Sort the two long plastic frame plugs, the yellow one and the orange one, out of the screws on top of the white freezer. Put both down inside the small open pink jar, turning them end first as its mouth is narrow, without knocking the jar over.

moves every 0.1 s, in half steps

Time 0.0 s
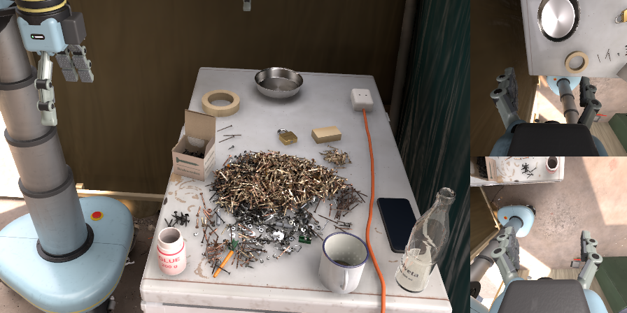C539 R435595402500600500493500400104e361516383 L510619573499600500492500400104e436588580

R500500500500500500460
R500500500500500500460 L504492500499500494500
R498498500500500500460 L510480499499500486500
R498498502500500500460 L518462498498500478500
R498500502500500500460 L530444497499500472500
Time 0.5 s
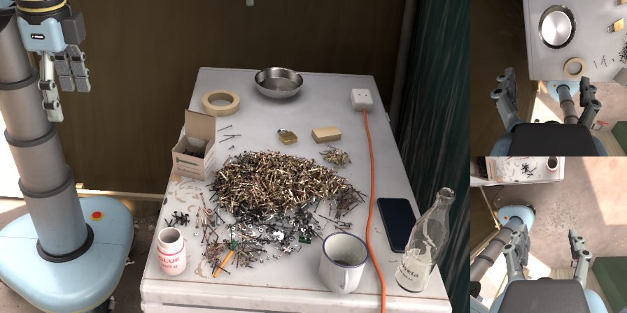C539 R435595402500600500493500400071e361516383 L513615573508600499492500400104e435590580

R500500500500500500467 L540430498497500468500
L545424497498500466500
L540430498498500466500
L532438497498500466500
L524454499499500470500
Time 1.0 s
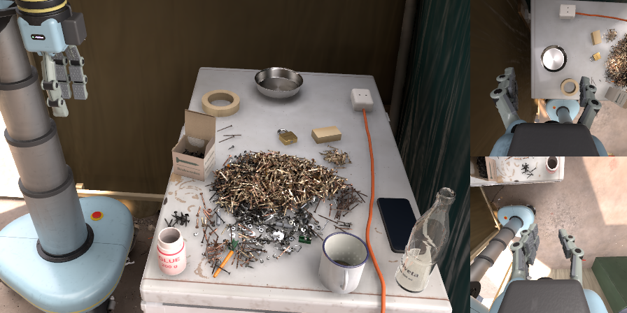C539 R435595402500600500493500400038e361515384 L524596572541591497492500400104e435589580

L518470498499500474500
L510484499498500482500
hold
L500498502
hold
hold
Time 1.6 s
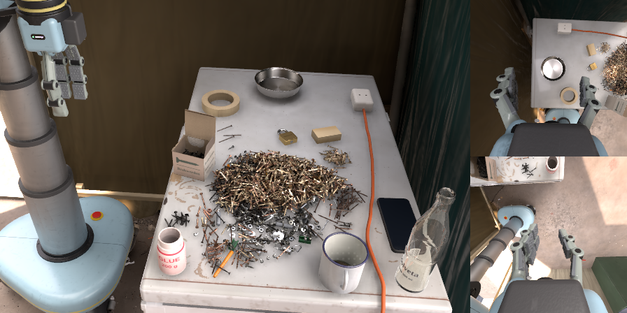C539 R435595402500600500493500400038e361515384 L526593572550587496492500400104e433591580

hold
R503498494498504498500
R510496483499510494500
R519496470497516488500
R525494458497524486500
R530494449496532481500
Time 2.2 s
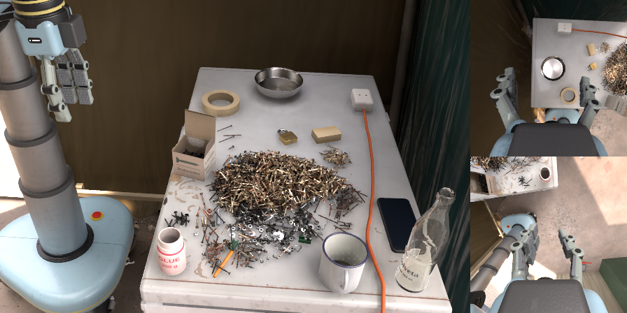C539 R439594397507600498482499402038e358522381 L526593572550587496492500400104e433591580

R536496442496538479500
R539500436498544478500
R542502430501550476500e491600491 Le500500502
R544508430501556474500e498624496
R545516432505562474500e512622505
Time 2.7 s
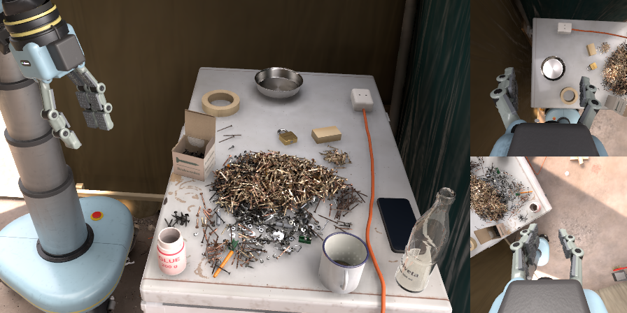C539 R450594379526596491444507418038e356545379 L526593572550587496492500400104e434592580

R547524439508564477500
R549530451510566479500
R552540465512568481500
R556542482516568484500
R561544498518564486500
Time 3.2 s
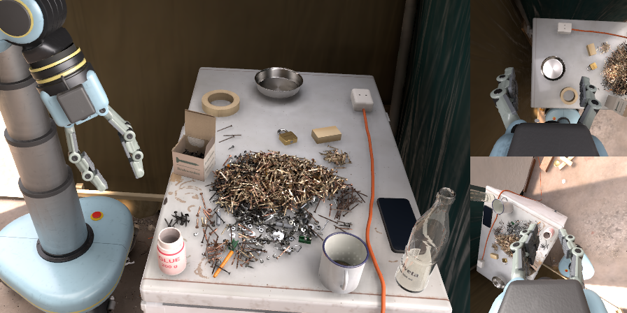C539 R461601367535592484412527460038e367574386 L526593572550587496492500400104e433592580

R565544517519560490500
R567540533519558492500
R569532550517552496500
R566524559516546498500
R562516565514540499500
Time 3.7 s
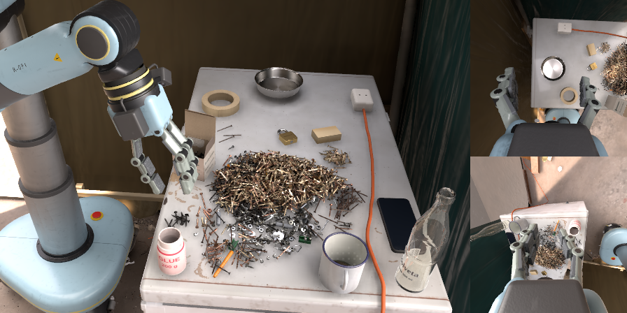C539 R480612376533593483408536518038e391591404 L526593572550587496492500400104e433591580

R556510564512534499500
R548504563510528499500
R540500557508524501500
R531496546506518501500
R521496532504512500500
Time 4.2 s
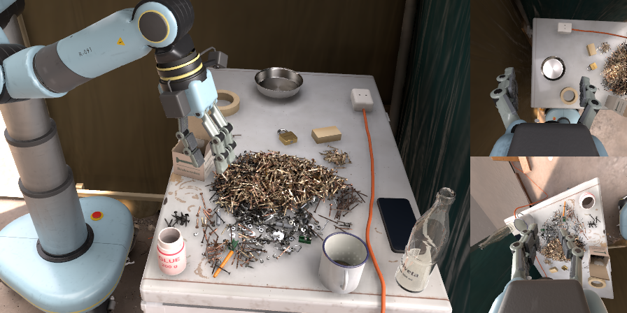C539 R492613389529595484415533542038e406593419 L526593572550587496492500400104e433591580

R510496519
hold
R500500502500500500500 L498498500
hold
hold
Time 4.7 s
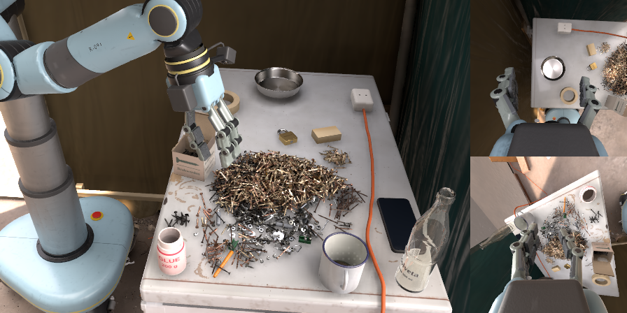C539 R494613393528595484417532546038e408593421 L526593572550587496492500400104e433591580

hold
R498504500 L498504500
R498514500e500514498 L500514500e500516498
R498526500e500528498 L500526500e502528498
R500536500e502538498 L500538500e502540498
R500542500e500542498 L500544500e500544500
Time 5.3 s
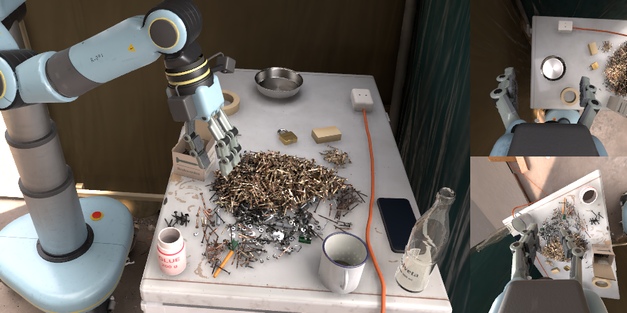C539 R494617393528595484417532546038e408598421 L526597572550587496492500400104e433597580

R498552500e498546500 L498552500e496550500
R498548500e498544500 L498548502e498546500
R500542500e500542500 L498542500e500544500
R500538500e502542498 L500538500e502542498
R498542500e500544498 L500540500e502544498
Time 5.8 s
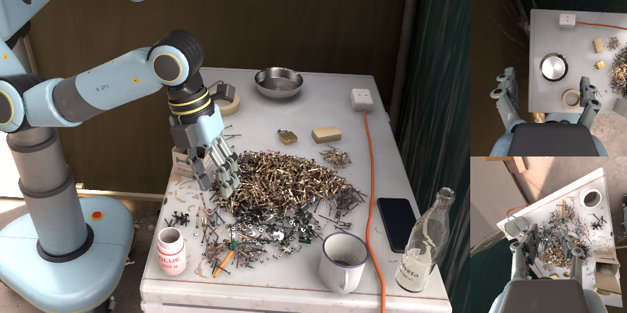C539 R494630393528595484417532546038e408610420 L526610572550587496492500400104e433609580

R498542500e500544498 L500542502e502544500
R500540500e502542498 L498540502e502544500
R500540500e502542498 L498542500e502544498
R500540500e502542498 L500540500e502542498
R498538500e502542498 L500538500e504542498
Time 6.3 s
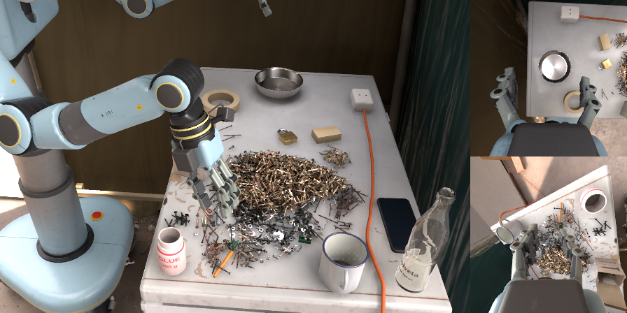C539 R494641393528595484417532546038e408621420 L526621572550587496492500400104e433621580

R498540502e502544498 L500538500e504542498
R498542502e500544498 L498542500e502546498
R500540500e502542498 L498540500e502544498
R500538500e502540496 L498538500e504542498
R500540500e502542498 L500540500e504542498
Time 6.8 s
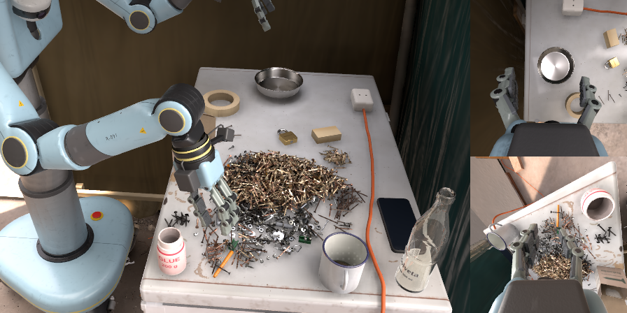C539 R494652393528595484417532546038e408633419 L526632572550587496492500400104e434632580

R498538500e502542496 L500540502e504544498
R498538500e502544496 L500540502e504544498
R500538500e502544496 L498538500e504544498
R500540500e502544496 L498538500e504544498
R498532500e503542494 L500532500e508540499
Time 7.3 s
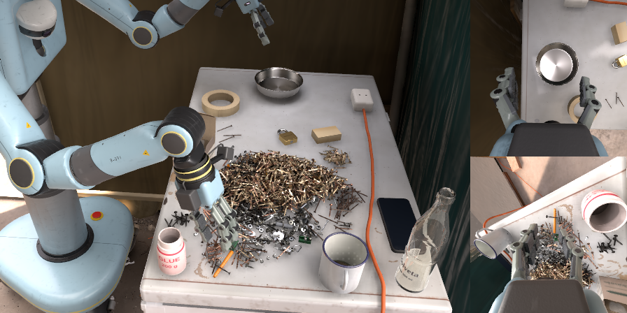C539 R494664393528595484417532546038e408644418 L526644572550587496492500400104e435644580

R498522500e505534494 L500522500e508532499
Re504518496 Le506518499
hold
hold
L498502502
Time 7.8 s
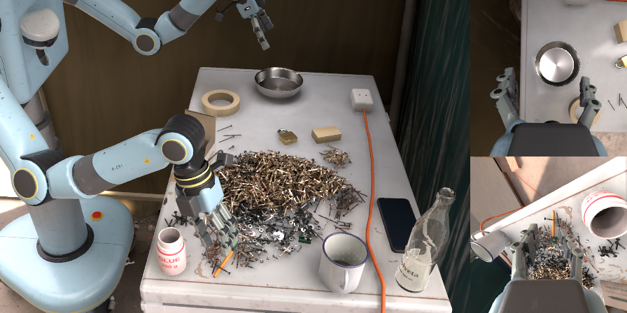C539 R494666393528595484417532546038e409649418 L526646572550586496492500400104e436648580

hold
hold
R499508494503500506476
R497516486509500513500
R494522477510502517500
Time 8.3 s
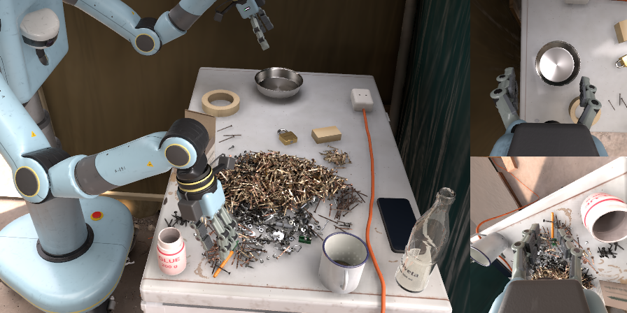C539 R494668391523596487416527547027e411647418 L526647572550587496492500400104e436649580

R491526471512502521500
R489532469514500524500
R489534471512500521500
R490536477510500519500
R492536481508500515500
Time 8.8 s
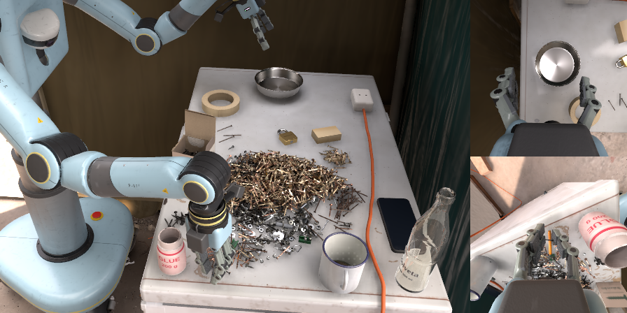C539 R492677383504600498413504549014e419637418 L526647572550587496492500400104e436649580

R495532487503500508500
R497526494
R498518498
R496516500500500500500
R496518500
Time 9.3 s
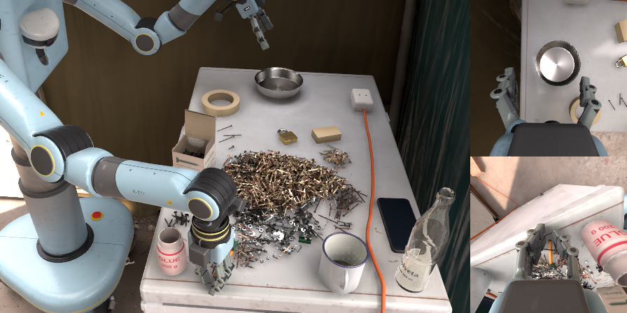C539 R491682382501600500413501549014e421635418 L526647573550587496492500400104e436649580

hold
hold
R498510502
R498504502
R500504504
R501504508
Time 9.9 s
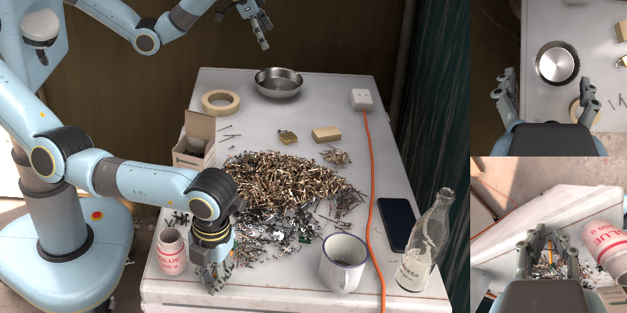C539 R491682382500600500413501549014e421635418 L526647572550587496492500400104e436649580

R505504513
R506504517 L500500500
R506504517
R505504513
hold
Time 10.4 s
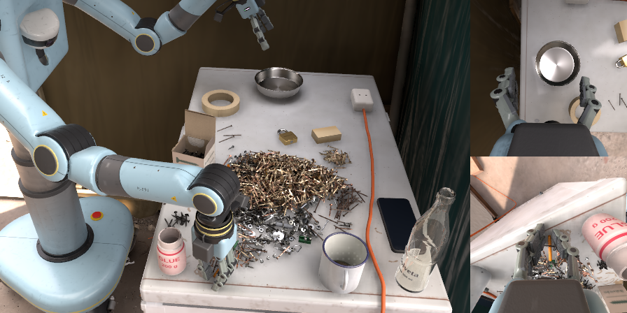C539 R492682384500600500413500549014e421635419 L526647572550587496492500400104e436649580

hold
hold
hold
hold
R501504506
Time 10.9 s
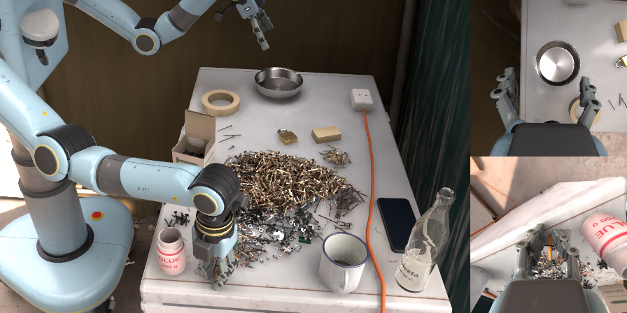C539 R493682384500600500413500549014e422635420 L526647572550587496492500400104e436649580

hold
R501504506
hold
hold
hold
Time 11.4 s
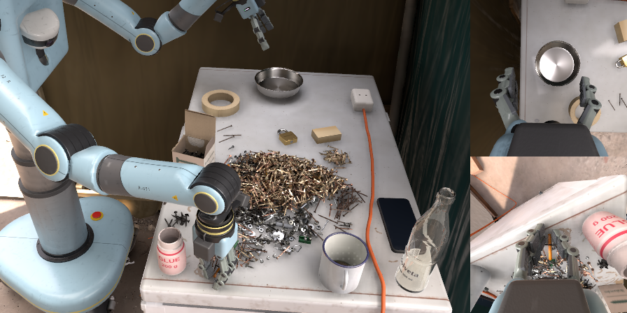C539 R493682385500600500413500549014e422635420 L526647572550587496492500400104e436649580

hold
hold
R500504504502500500485
hold
hold
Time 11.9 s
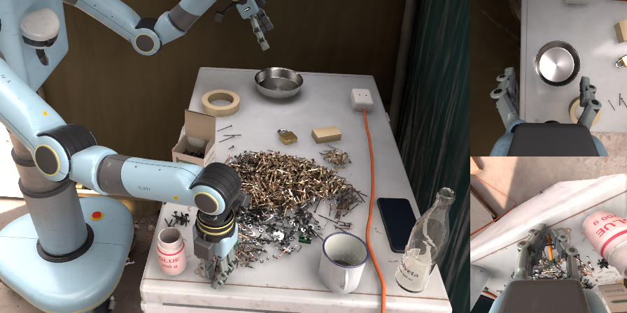C539 R493682385500600500413500549008e422635420 L526647572550587496492500400104e436649580

hold
hold
hold
hold
hold
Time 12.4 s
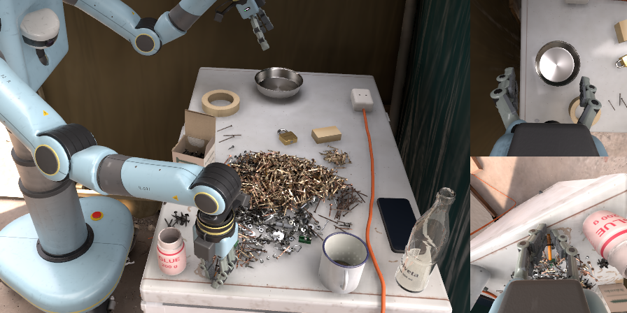C539 R493682385500600500413500549007e422635420 L526647572550587496492500400104e436649580

hold
hold
R500500500
R498496500
R498490500
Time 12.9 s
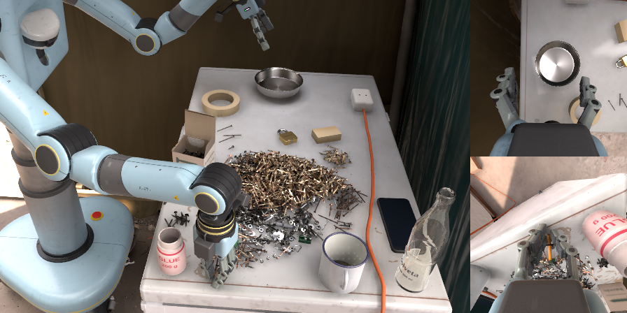C539 R493682385500600501413500549007e422635420 L526647572550587496492500400104e436649580

R498482500
R500474500
R500470500498498500500
R498466500494492495500
R496464500489486491500
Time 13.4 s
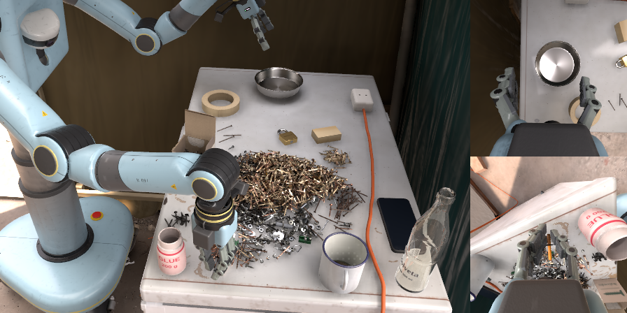C539 R493674385503600497411504546007e421635419 L526647572550587496492500400104e436649580

R496466502483480488500
R496466502481474486500
R494466501479472486500
R494464501477474486500
R494466501475474487500
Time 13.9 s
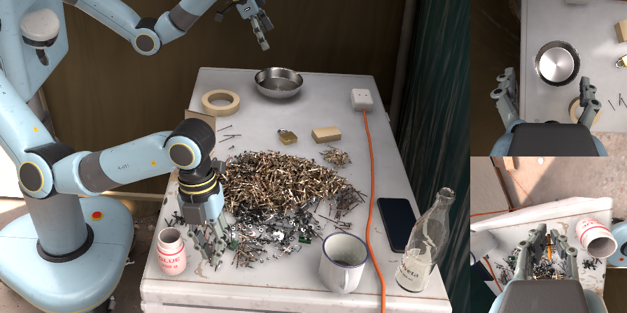C539 R491665386518596480405522522007e413644417 L526647572550587496492500400104e436649580

R494466501475474487500
R492466501475474489500
R490466501475474491500
R490466501473476491500
R490466501473476491500
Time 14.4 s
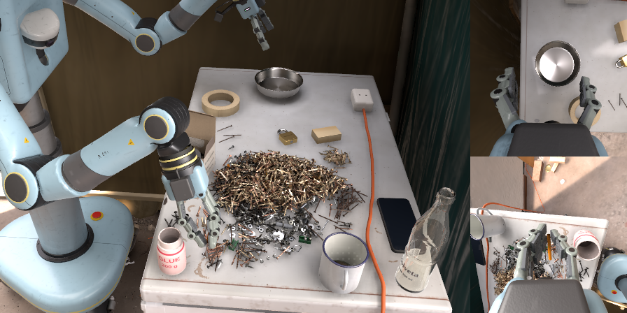C539 R489656386533587463406533492007e405650415 L526647572550587496492500400104e436649580

R488468501471476493500
R486468501470476495500
R486468503470478495500
R484468502468480495500
R481470504468480495500
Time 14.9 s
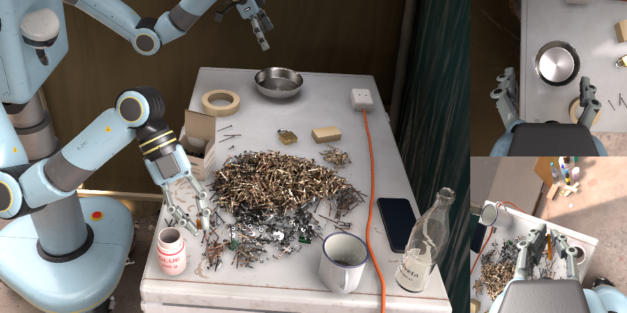C539 R485647387547572449412531464007e397654413 L526647572550587496492500400104e436649580

R479472504468480497500
R476474501466482498500
R474476503466484498500
R471480505466484498500
R470484503464484498500
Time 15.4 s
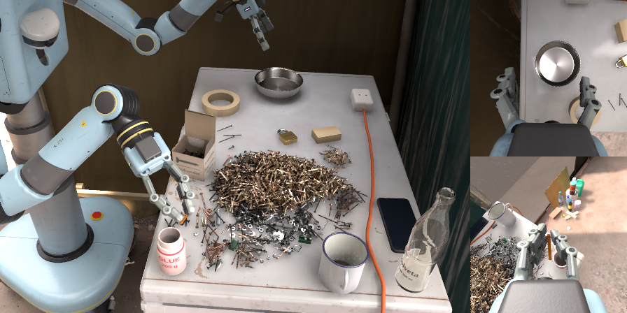C539 R479641389556555438419520444007e385658410 L526647572550587496492500400104e436649580

R472496503464486500500
R476504503466488500500
R486508503470490501500
R492508501474492501500
R498506500486496501500
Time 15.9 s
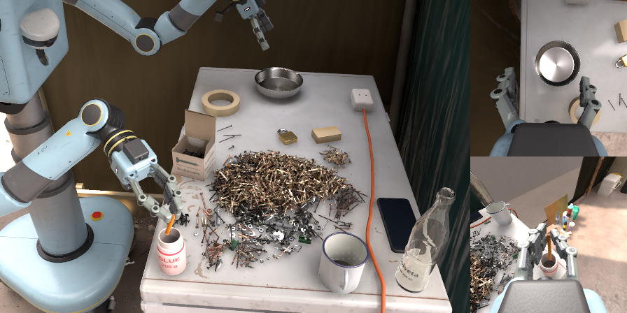C539 R474642390563535431426500433007e372662410 L526647572550587496492500400104e436649580

hold
R500500500
hold
hold
hold
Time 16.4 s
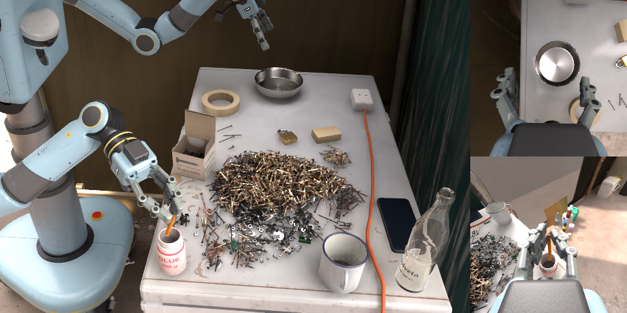C539 R474642390563535431426500433007e372662410 L526647572550587496492500400104e436649580

hold
hold
hold
hold
hold
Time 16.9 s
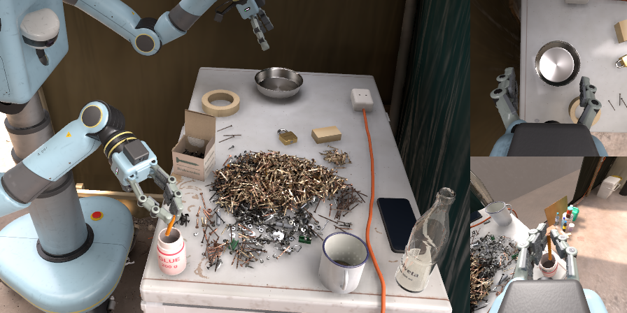C539 R474642390563535431426500433007e372662410 L526647572550587496492500400104e436649580

hold
hold
hold
hold
hold
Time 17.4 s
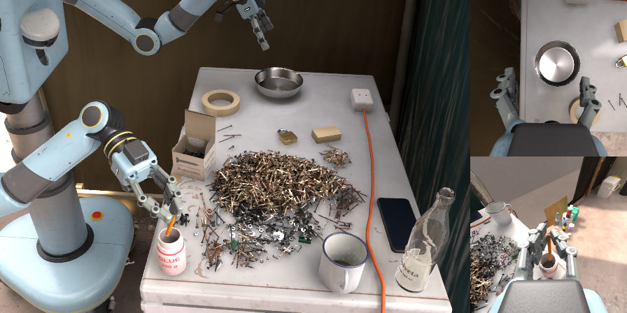C539 R474642390563535431426500433007e372662410 L526647572550587496492500400104e436649580

hold
hold
hold
hold
hold
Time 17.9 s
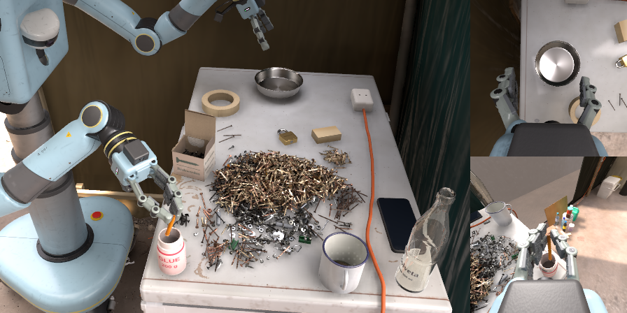C539 R474642390563535431426500433007e372662410 L526647572550587496492500400104e436649580

hold
hold
hold
hold
hold
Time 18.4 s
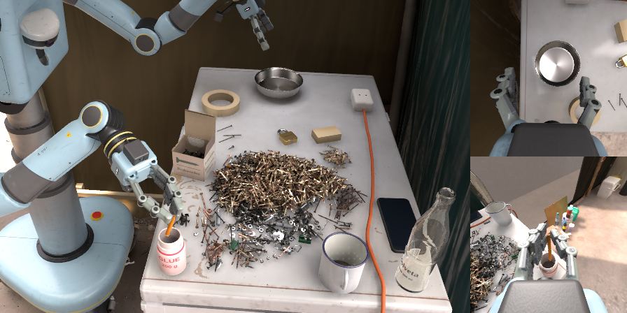C539 R474642390563535431426500433007e372662410 L526647572550587496492500400104e436649580

hold
hold
hold
hold
hold
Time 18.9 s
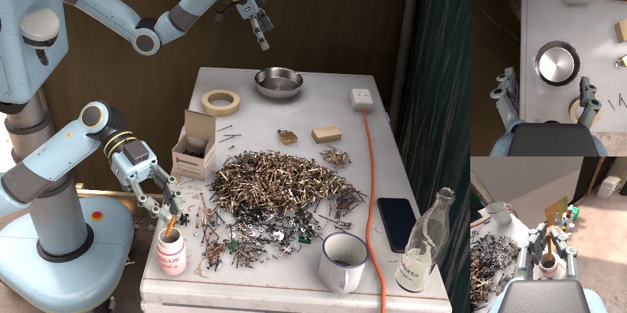C539 R474642390563535431426500433007e372662410 L526647572550587496492500400104e436649580

hold
hold
hold
hold
hold
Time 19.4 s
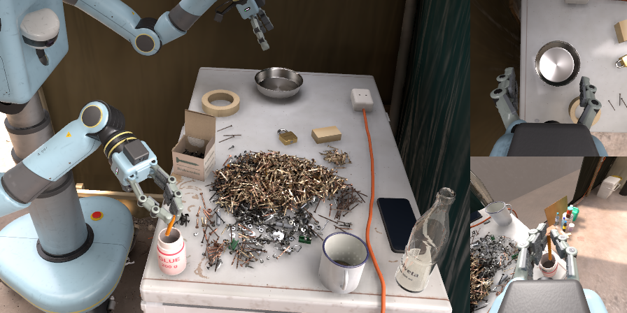C539 R474642390563535431426500433007e372662410 L526647572550587496492500400104e436649580

hold
hold
hold
hold
hold
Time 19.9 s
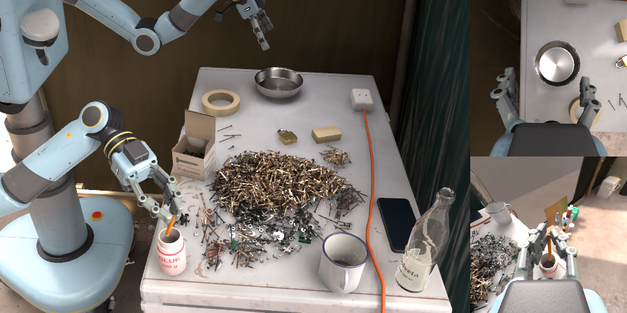C539 R474642390563535431426500433007e372662410 L526647572550587496492500400104e436649580

hold
hold
hold
hold
hold
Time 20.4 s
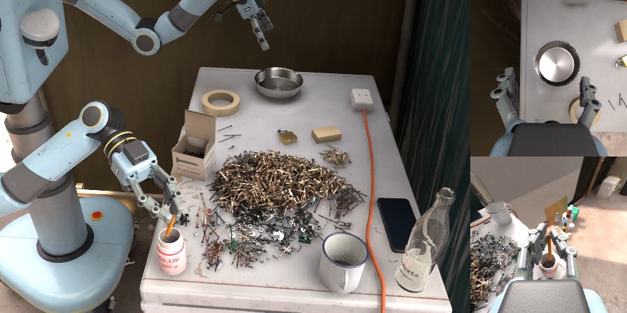C539 R474642390563535431426500433007e372662410 L526647572550587496492500400104e436649580

hold
hold
hold
hold
hold
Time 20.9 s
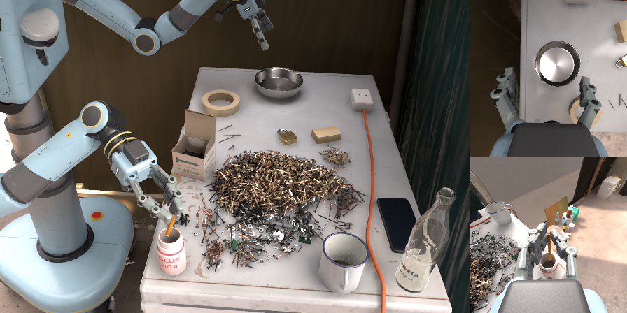C539 R474642390563535431426500433007e372662410 L526647572550587496492500400104e436649580

hold
hold
hold
hold
hold
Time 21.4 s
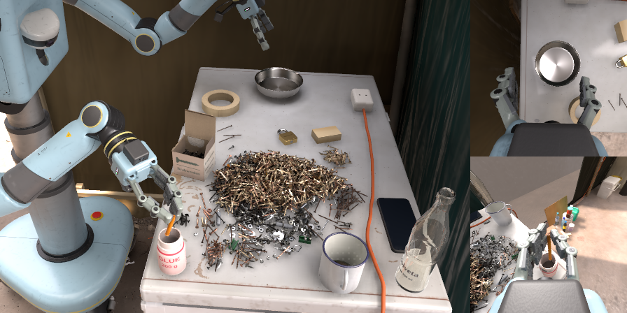C539 R474642390563535431426500433007e372662410 L526647572550587496492500400104e436649580

hold
hold
hold
hold
hold
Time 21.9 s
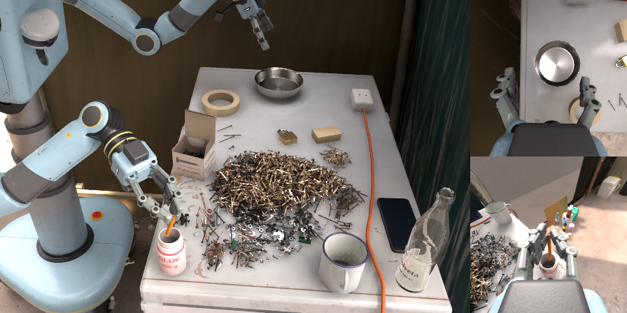C539 R474642390563535431426500433007e372662410 L526647572550587496492500400104e436649580

hold
hold
hold
hold
hold
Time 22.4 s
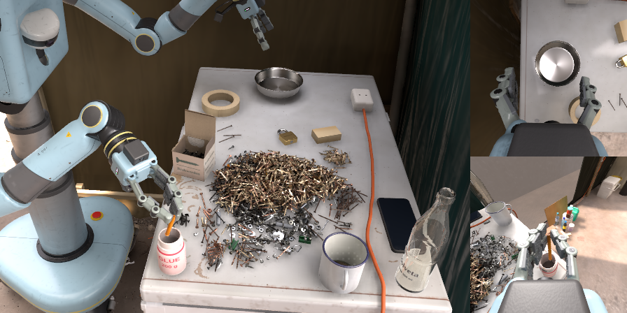C539 R474642390563535431426500433007e372662410 L526647572550587496492500400104e436649580

hold
hold
R502502504
R505506507
R505516509
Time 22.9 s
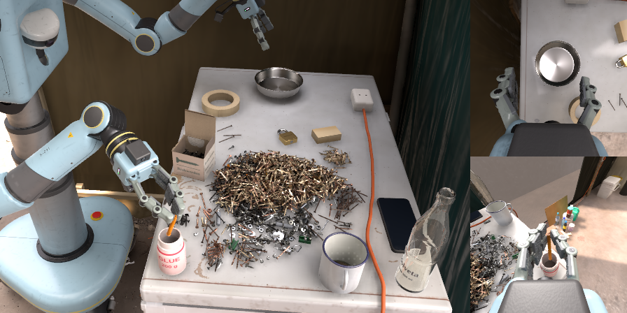C539 R475643390563535431426500433007e372663412 L526647572550587496492500400104e436649580

R499528510
R495534510
R493532507
R493530505
R493526505
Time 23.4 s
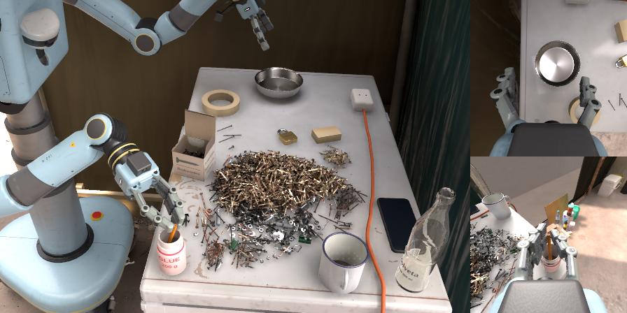C539 R474652392563535431426500433007e369668417 L526647572550587496492500400104e436649580

R496520504
R498512504
R498504502
hold
hold
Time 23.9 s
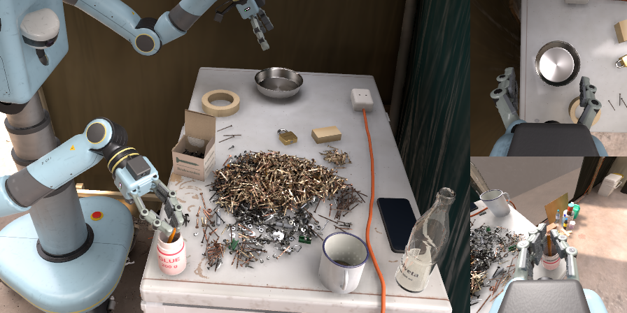C539 R474654393563535431426500433007e367669419 L526647572550587496492500400104e436649580

R500500500
hold
hold
R498498500498500500534
hold
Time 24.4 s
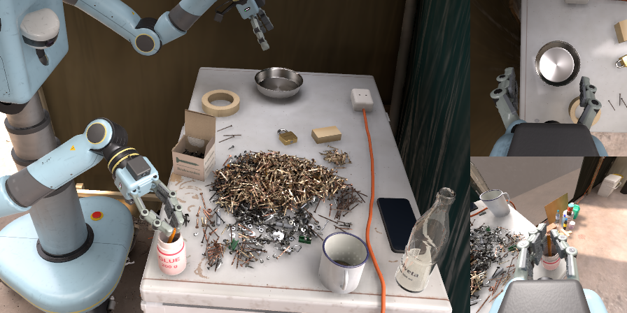C539 R474654393563534431426500433009e367669419 L526647572550587496492500400104e436649580

hold
hold
R500500500
hold
hold
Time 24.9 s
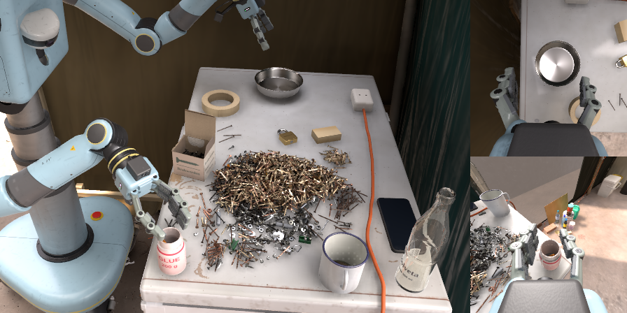C539 R474654393563534431426500433042e367669419 L526647572550587496492500400104e436649580

R499490506
R499482514502500500500
R506476535508500499500
R518476554518502498500
R531484568528504499500
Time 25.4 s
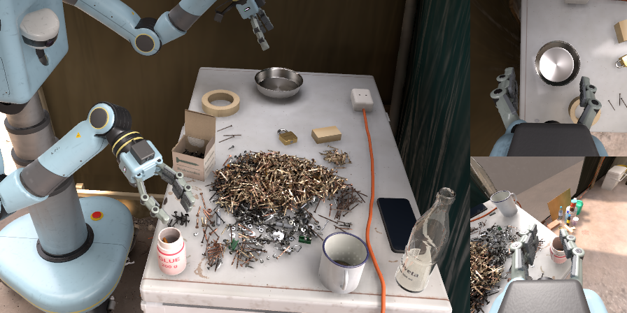C539 R476650401563540433425506434042e374672426 L526647572550587496492500400104e436649579

R537494572534506500500
R539502570538506500500
R541504571538508500500
R543508571538508500500
R543510571538508502500
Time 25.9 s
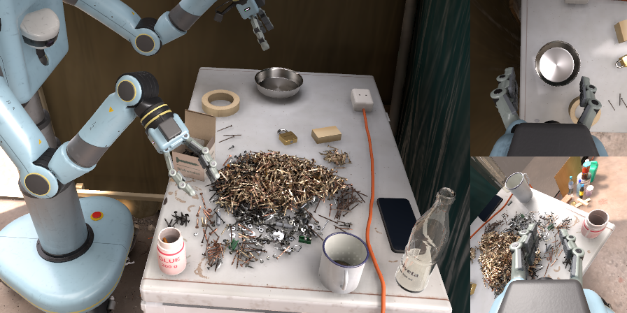C539 R486651417559559445422526444042e395673448 L526647572550587496492500400104e436649579

R541512567536510502500
R541514567536512502500
R541518567538512504500
R543518565538512504500
R544520563536512504500
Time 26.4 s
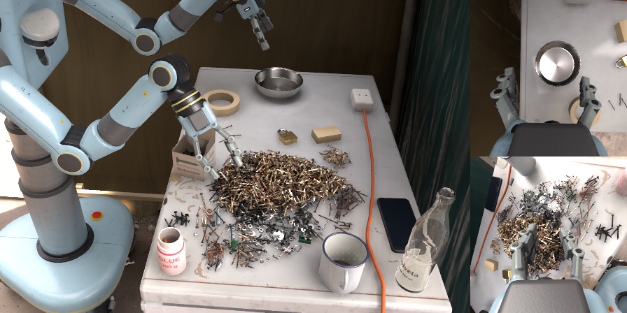C539 R497655435552577462416539464042e410666461 L526647572550587496492500400104e436649579

R544522561536512506500
R542524561536514506500
R542526559535516508500
R539528550535516508500
R534528538533514508500
